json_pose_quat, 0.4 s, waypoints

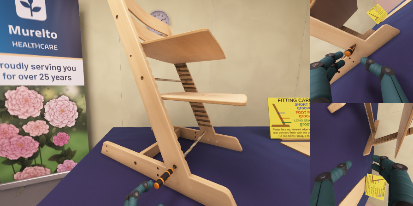R 485 -388 221, 83 25 -49, 47 15 87, 46, tips 0 -32 145, 12 31 147, -12 32 146. L 475 26 70, 88 -47 -2, -35 -63 -70, 39, tips 0 6 144, 12 -51 147, -12 -48 147. Base. Head 5 7. Camera 200 9 362, 99 9 -13, 9 -100 0
{"right": {"position": [0.485, -0.388, 0.221], "rotation": [0.301, 0.512, 0.697, 0.403], "gripper": 0.046, "thumb": [0.000, -0.032, 0.145], "index": [0.012, 0.031, 0.147], "middle": [-0.012, 0.032, 0.146]}, "left": {"position": [0.475, 0.026, 0.070], "rotation": [0.099, -0.577, 0.421, -0.693], "gripper": 0.039, "thumb": [0.000, 0.006, 0.144], "index": [0.012, -0.051, 0.147], "middle": [-0.012, -0.048, 0.147]}, "base": [0.000, 0.000, 0.000], "head": [0.094, 0.127]}

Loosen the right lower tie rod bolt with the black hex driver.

{"right": {"position": [0.485, -0.388, 0.222], "middle": [-0.012, 0.031, 0.146]}, "left": {"position": [0.479, 0.031, 0.070], "rotation": [0.153, -0.539, 0.458, -0.690], "gripper": 0.038}, "head": [0.092, 0.127]}
